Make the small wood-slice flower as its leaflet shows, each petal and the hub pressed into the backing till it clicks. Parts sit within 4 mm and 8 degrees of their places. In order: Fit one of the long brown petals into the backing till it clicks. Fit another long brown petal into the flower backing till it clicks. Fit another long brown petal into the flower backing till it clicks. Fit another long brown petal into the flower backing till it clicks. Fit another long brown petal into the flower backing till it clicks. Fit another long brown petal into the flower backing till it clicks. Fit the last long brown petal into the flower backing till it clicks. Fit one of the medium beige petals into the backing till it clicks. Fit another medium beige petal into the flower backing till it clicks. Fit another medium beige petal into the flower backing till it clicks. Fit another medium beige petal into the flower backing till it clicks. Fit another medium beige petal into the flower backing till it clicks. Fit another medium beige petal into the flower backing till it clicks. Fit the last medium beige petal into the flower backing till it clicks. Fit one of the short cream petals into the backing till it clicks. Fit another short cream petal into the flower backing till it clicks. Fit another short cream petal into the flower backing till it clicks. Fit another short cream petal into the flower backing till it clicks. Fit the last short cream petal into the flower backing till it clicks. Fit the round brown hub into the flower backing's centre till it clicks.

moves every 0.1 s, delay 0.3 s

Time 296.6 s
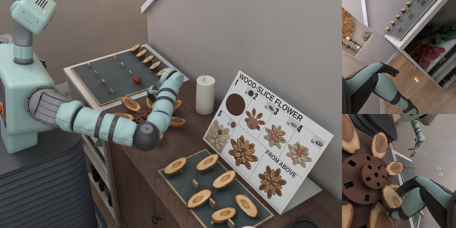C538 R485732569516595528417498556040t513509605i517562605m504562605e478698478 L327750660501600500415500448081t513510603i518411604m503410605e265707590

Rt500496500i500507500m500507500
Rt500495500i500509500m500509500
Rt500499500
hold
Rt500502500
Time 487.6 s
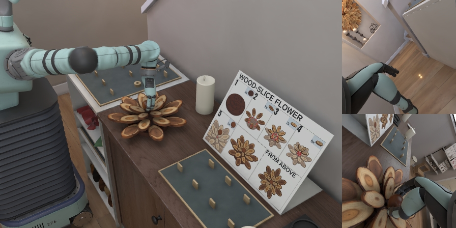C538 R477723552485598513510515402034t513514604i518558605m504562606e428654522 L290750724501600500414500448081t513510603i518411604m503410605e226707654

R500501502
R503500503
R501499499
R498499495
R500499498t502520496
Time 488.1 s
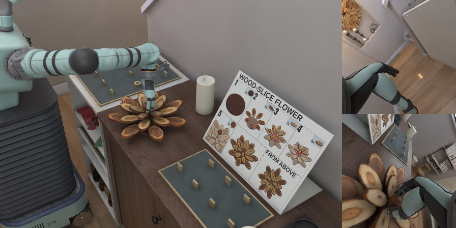C538 R477725553485598513511515402033t513514604i518558605m504562605e429655523 L290750724501600500414501448081t513510603i518411604m503410605e226707654

R503499502
R501499499
R498499495
R500499497
R502499501499500499500
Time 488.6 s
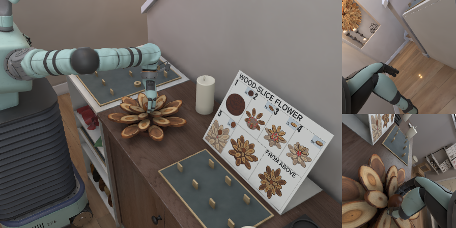C538 R477725553485598513511515402034t513514604i518558605m504561605e428655523 L290750724501600500414500448081t513510603i518411604m503410605e226707654

R499499503496500495500
R493499503493500491500
R491500504493500490500t501522495
R493500504494501492500t502525494i499486496m500490497
R496499503496500495500t502527493i499484495m500489497
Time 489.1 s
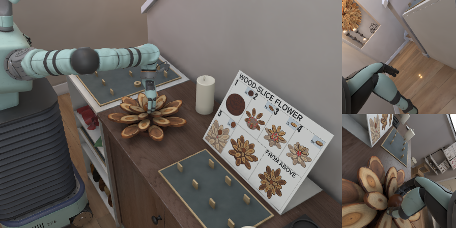C538 R477725552492599508512508401034t513514604i518558605m504561605e428655523 L290750724501600500414500448081t513510603i518411604m503410605e226707654

Rt502528492m500488496
Rm501488496
hold
Rt501521495i499487496m501491497
R498501501t500507499i500496499m500497499
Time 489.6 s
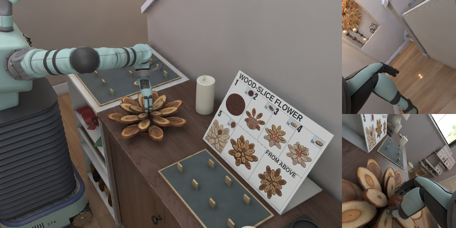C538 R476726553501600501512501401033t513515604i518558605m504562605e429655523 L290749724501600500414501448081t513510603i518411604m503410605e226707654

R498503501t500499500i500501500m499500500
R499502500t500498500i500501500m499501500
R499499500t500498500i500501500m500501500
R499495500t500498500i500502500m500502500
R499490500t500495500i500507500m500505500
R499484504503501501500t500493500i500510500m500508500
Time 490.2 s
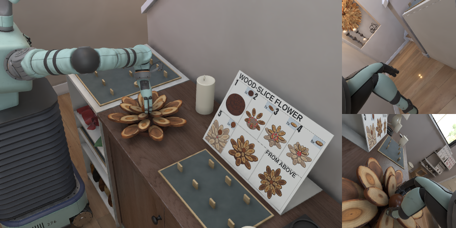C538 R475727554500600501512501401038t514512605i518561605m503564606e429655523 L290750724501600500414500448081t513510603i518411604m503410605e226707654

R498482509505501501500t499496500m500506500
R498488513505500501500t499499500
R497494515505500501500
R498498512505500501500
R499500508505500501500
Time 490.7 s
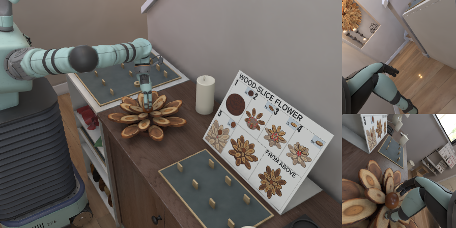C538 R475720558499600507511507401052t513507605i518571605m503571606e428653523 L290750724501600500414501448081t513510603i518411604m503410605e226707654

R498503504504500500500
R498506500
R499508499
R499511499500500501500
R500511499m500501500
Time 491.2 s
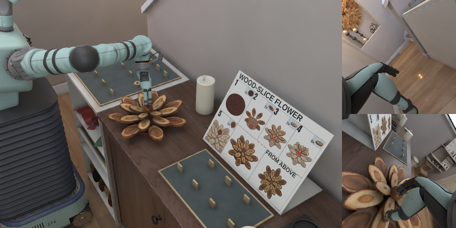C538 R474721562499599514511514402051t513507605i518571605m503571605e428654523 L290750724501600500414501448081t513510603i518411604m503410605e226707654

hold
Ri499502501m500501501
Rm500502501
R500507499t500498500i499505501m500505501
R499496499502500501500t500492500i498512501m500512501
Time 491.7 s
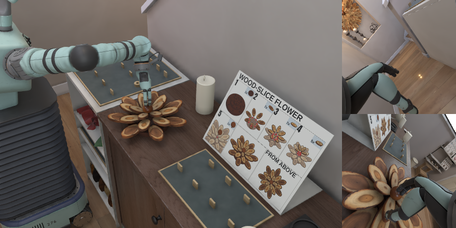C538 R474722562499599512511512401051t513507605i518570605m503570604e429654524 L289750724501600500414501448081t513510603i518411604m503410605e227707655

R499482499501500501500t500487500i498519499m500519500
R497469493500500500500t500488500i499515498
R492465484499501500500i501505499m500505499
R488469472497500500500i501498501m500499500
R486474462496500500500m500497500
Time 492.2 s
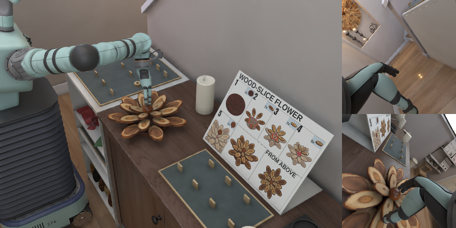C538 R474715561499599512511512401080t512495605i517588605m503587605e427651522 L290750724500600500414500448081t513510603i518411604m503410605e227707654

R485479458495500500500
R486482459495500500500
R489487469496500500500
R492491479497501500500
R494493486497501501500
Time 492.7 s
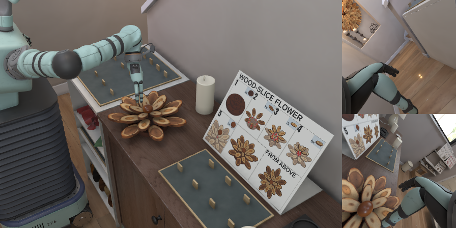C538 R467701541500600506512506401080t512493604i518586605m503586605e415653507 L290749724501600500414501448081t513510603i518411604m503410605e226707654

R497496493
hold
R499498499
hold
hold
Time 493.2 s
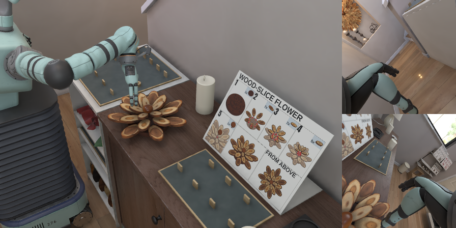C538 R465699535499600503511503401080t512493604i518586605m503586605e412656503 L290750724501600500414501448081t513510603i518411604m503410605e226707655

hold
hold
hold
hold
hold
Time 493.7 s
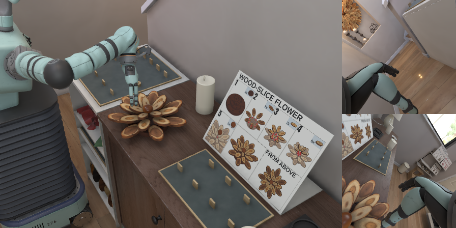C538 R465699535499600502511502401080t512493604i518586605m503586605e412655503 L290749724501600500414501448081t513510603i518411604m503410605e226707654

hold
hold
hold
hold
hold
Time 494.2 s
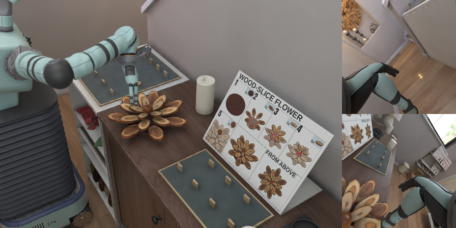C538 R465699535499600502511502401080t512493604i518586605m503586605e412655503 L290750724501600500414501448081t513510603i518411604m503410605e226707654

done
